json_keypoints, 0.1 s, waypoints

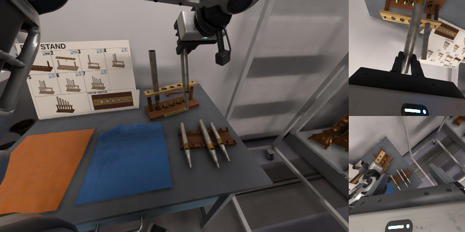R 428 -111 1279, 57 0 -82, 0 -100 0, 110. L 533 125 1107, 60 54 -59, -64 76 4, 21. Base. Camera 121 26 1192, 73 23 -64, 30 -95 0
{"right": {"points": [359.6, -111.7, 1377.9, 427.4, -46.3, 1279.2, 428.0, -176.1, 1279.1]}, "left": {"points": [460.2, 60.6, 1177.8, 519.4, 141.0, 1108.2, 546.0, 109.5, 1106.6]}, "base": [0.0, 0.0, 0.000]}

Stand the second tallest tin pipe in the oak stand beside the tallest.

{"right": {"points": [359.8, -112.3, 1377.9, 427.7, -46.9, 1279.2, 428.2, -176.8, 1279.0]}, "left": {"points": [464.3, 102.1, 1188.6, 531.6, 192.0, 1142.5, 557.0, 165.0, 1141.8]}, "base": [0.0, 0.0, -0.001]}
